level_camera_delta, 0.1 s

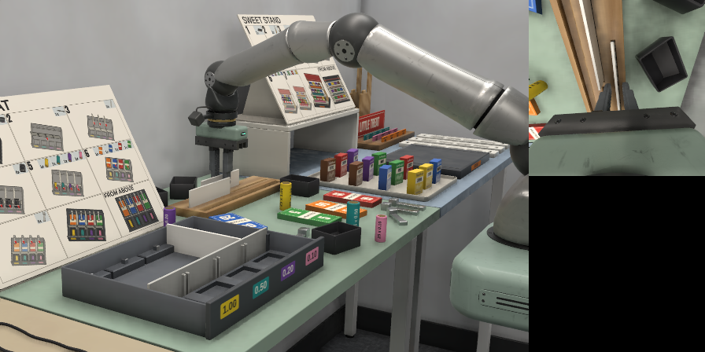R -90 369 1586, 0 100 0, -86 0 50, 20. Base. Camera 415, 0 22 97, 100 -2 0

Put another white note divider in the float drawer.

R500500500500500500480
